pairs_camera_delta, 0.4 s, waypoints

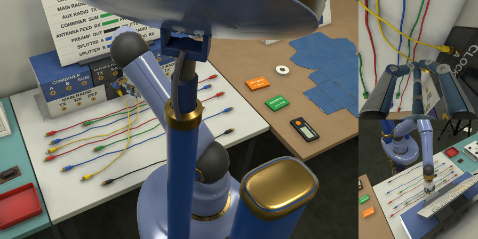R -167 -101 1412, -8 57 82, -24 -81 54, 3, tips 0 -7 145, 10 4 146, -10 3 146. Base. Camera 1024, 2 -68 -73

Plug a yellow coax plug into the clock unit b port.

position x=-12 y=+3 z=+25 rotation rx=-0.3 ry=-8.0 rz=-11.7 grip=-3 thumb thumb_x=+0 thumb_y=+5 thumb_z=-3 index index_x=-12 index_y=-5 index_z=-6 middle middle_x=+13 middle_y=-5 middle_z=-7 | base forward=+0 left=+0 turn_left=+0.0
